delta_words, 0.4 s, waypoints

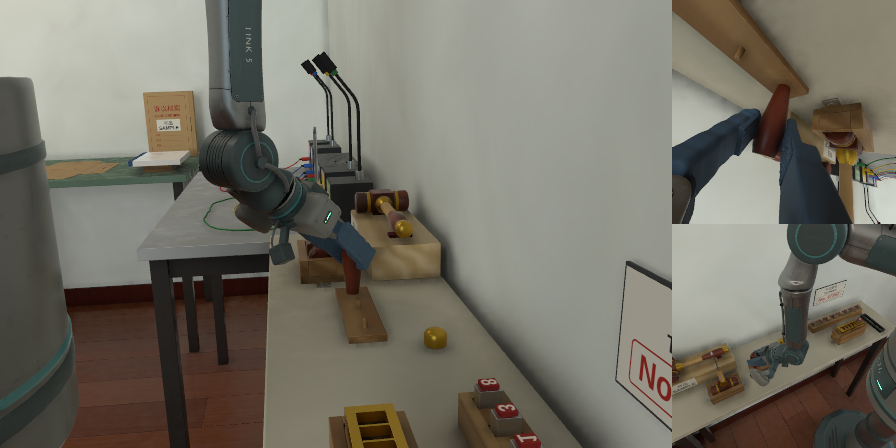R 8 266 872, 53 67 52, -70 0 71, 30. Base. Camera 1155, -1 24 97, 100 3 0

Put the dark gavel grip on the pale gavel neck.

R up 8 away 1 tipaway 0 close 5 B500500500
